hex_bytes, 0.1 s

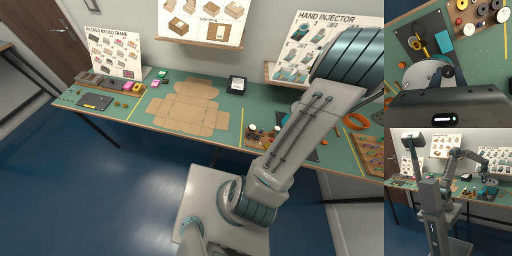R 536 505 391, -1 100 0, -86 -1 52, 30. Base. Camera 634, 0 85 53, 100 0 0

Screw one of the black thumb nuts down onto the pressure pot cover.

8008008008037FE7F0A31800800800
